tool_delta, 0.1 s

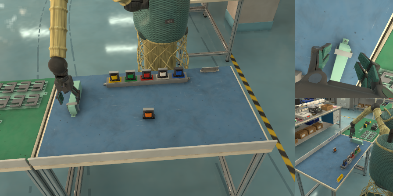R -457 927 954, -1 100 -1, -100 -1 -5, 78. Base. Camera 1027, -3 70 71, 100 4 0

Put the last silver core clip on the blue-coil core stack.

R499500507 B500500500
